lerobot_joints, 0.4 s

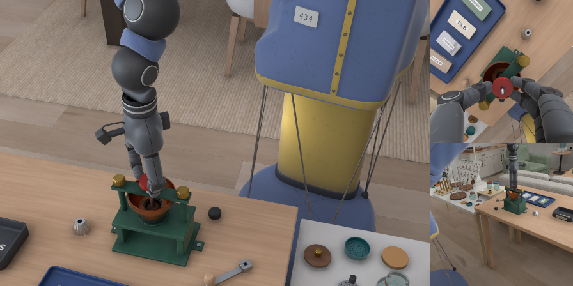R joints 135 28 -134 108 -60 30 -63, 741 -187 193, -1 0 -100, -69 -72 0, 33, tips 0 -28 176, 15 27 178, -15 28 178. Torso joints 525. Camera 1332 227 925, -68 -31 -67, -41 91 0
{"j1.pos": 134.6, "j2.pos": 28.3, "j3.pos": -134.2, "j4.pos": 108.3, "j5.pos": -59.8, "j6.pos": 30.4, "j7.pos": -63.3, "grip.pos": 22, "thumb_x.pos": 0.0, "thumb_y.pos": -28.4, "thumb_z.pos": 176.2, "index_x.pos": 15.2, "index_y.pos": 27.1, "index_z.pos": 178.0, "middle_x.pos": -15.2, "middle_y.pos": 27.5, "middle_z.pos": 177.8, "t1.pos": 525.5}

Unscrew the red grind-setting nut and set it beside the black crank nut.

{"j1.pos": 138.2, "j2.pos": 25.6, "j3.pos": -139.8, "j4.pos": 109.2, "j5.pos": -53.3, "j6.pos": 32.3, "j7.pos": -107.7, "grip.pos": 12, "thumb_x.pos": 0.0, "thumb_y.pos": -16.3, "thumb_z.pos": 172.3, "index_x.pos": 15.2, "index_y.pos": 16.7, "index_z.pos": 175.0, "middle_x.pos": -15.2, "middle_y.pos": 17.1, "middle_z.pos": 174.9, "t1.pos": 524.9}
